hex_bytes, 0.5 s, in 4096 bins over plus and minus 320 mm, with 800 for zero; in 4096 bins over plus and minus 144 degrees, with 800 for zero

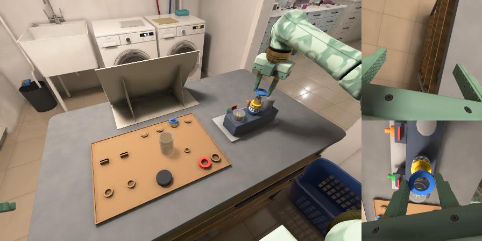R 308 339 514, -1 100 0, 71 0 -70, 41. L -493 447 117, -18 91 38, 91 0 42, 110. Base. Head -25 44. Camera 526, 0 70 72, 100 0 0

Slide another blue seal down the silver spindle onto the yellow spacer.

8007FC8587F38007FDB2A800800800800800800000800800800800800
